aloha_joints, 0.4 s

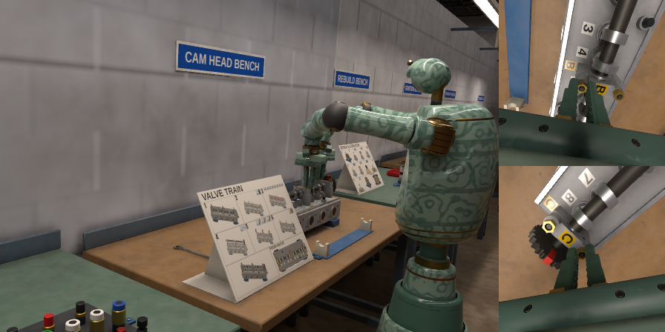R joints 106 30 -109 98 -109 90 -95, 480 -131 193, 0 0 -100, 72 69 0, 12. L joints 106 21 -109 92 -107 89 119, 480 76 194, 0 0 -100, 97 -25 0, 12. Torso joints 369. Base. Camera 119 1770 534, 33 -93 -16, -94 -35 6
[1.850, 0.360, -1.900, 1.614, -1.861, 1.552, 2.069, 0.11, 1.855, 0.517, -1.909, 1.702, -1.900, 1.566, -1.653, 0.11, 0.369, 0.000, 0.000, 0.000]

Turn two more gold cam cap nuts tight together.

[1.883, 0.351, -1.949, 1.623, -1.813, 1.495, 1.246, 0.00, 1.778, 0.537, -1.804, 1.698, -1.996, 1.659, -0.776, 0.00, 0.369, 0.000, 0.000, 0.000]
